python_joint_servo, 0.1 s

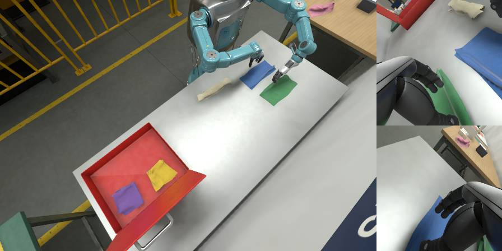R joints 103 33 -98 114 96 -47 -14, 423 -13 73, 0 0 -100, -1 100 0, 54, tips 15 12 124, 21 81 126, 4 82 125. L joints 99 14 -91 56 118 -63 -55, 607 16 73, 0 0 -100, -1 100 0, 55, tips 15 -12 124, 21 -82 125, 4 -82 125. Torso joints 208. Base. Camera 837 -872 1039, -32 21 -92, 63 78 -4
right.servo_j([1.805, 0.584, -1.715, 1.982, 1.678, -0.814, -0.249])
right.gripper.move(0.054)
right.move_thumb(0.015, 0.012, 0.124)
right.move_index(0.021, 0.081, 0.126)
right.move_middle(0.004, 0.082, 0.125)
left.servo_j([1.725, 0.244, -1.586, 0.975, 2.057, -1.099, -0.968])
left.gripper.move(0.055)
left.move_thumb(0.015, -0.012, 0.124)
left.move_index(0.021, -0.082, 0.125)
left.move_middle(0.004, -0.082, 0.125)
torso.move(0.208)
base.move(0.000, 0.000, 0.000)

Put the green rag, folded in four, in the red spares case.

right.servo_j([1.802, 0.582, -1.714, 1.973, 1.684, -0.815, -0.258])
right.gripper.move(0.055)
right.move_index(0.021, 0.082, 0.126)
left.servo_j([1.722, 0.236, -1.584, 0.955, 2.060, -1.104, -0.978])
base.move(0.024, 0.000, 0.000)
